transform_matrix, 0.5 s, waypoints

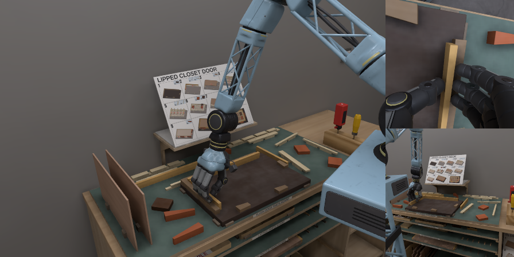R 621 87 928, 5 24 -97, 19 95 24, 11, tips 0 -20 175, 30 17 176, 0 14 178, -30 14 177. Base. Camera -25 807 1610, 64 -65 -40, -72 -69 -5
matrix: -0.981 0.188 0.055 0.621 0.196 0.951 0.238 0.087 -0.008 0.244 -0.970 0.928; gripper: 0.011; thumb: 0.000 -0.020 0.175; index: 0.030 0.017 0.176; middle: 0.000 0.014 0.178; ring: -0.030 0.014 0.177
base: 0.000 0.000 0.000

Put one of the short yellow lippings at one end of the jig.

matrix: -0.981 0.188 0.056 0.623 0.196 0.951 0.238 0.094 -0.008 0.244 -0.970 0.924; gripper: 0.040; thumb: 0.000 -0.032 0.175; index: 0.030 0.027 0.178; middle: 0.000 0.027 0.178; ring: -0.030 0.026 0.178
base: 0.000 0.000 0.001
